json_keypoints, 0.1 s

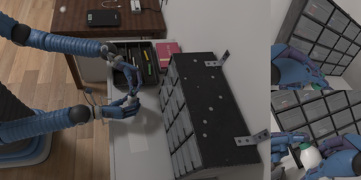R 886 -133 52, 71 64 -28, 70 -67 26, 41, tips 15 18 145, 22 74 143, 5 73 143, -10 73 139. L 885 -143 122, -2 -97 -25, -99 5 -10, 0, tips 16 -35 144, 17 -55 143, 6 -36 77, -9 -32 63. Camera 815 -547 799, 11 52 -85, 99 -11 6
{"right": {"points": [800.5, -209.9, 86.4, 865.1, -113.1, 44.4, 907.5, -153.5, 60.0], "thumb": [15.1, 18.0, 145.5], "index": [22.3, 73.7, 143.5], "middle": [5.5, 73.4, 143.3], "ring": [-10.2, 72.6, 138.8]}, "left": {"points": [887.5, -26.7, 151.6, 874.7, -142.4, 121.0, 894.6, -143.4, 123.0], "thumb": [16.0, -34.6, 143.6], "index": [17.5, -54.5, 142.7], "middle": [6.4, -36.4, 77.0], "ring": [-8.8, -32.3, 63.4]}}

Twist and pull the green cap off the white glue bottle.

{"right": {"points": [799.8, -210.2, 85.7, 869.9, -118.4, 46.0, 901.6, -148.7, 57.8], "thumb": [14.5, 39.8, 144.3], "index": [21.3, 53.9, 138.0], "middle": [5.5, 63.8, 140.3], "ring": [-9.8, 67.0, 137.4]}, "left": {"points": [888.0, -26.4, 152.1, 875.2, -142.2, 121.4, 895.1, -143.2, 123.4], "thumb": [18.0, -56.6, 140.6], "index": [18.5, -32.5, 131.7], "middle": [6.3, -36.3, 73.4], "ring": [-8.8, -33.3, 60.4]}}
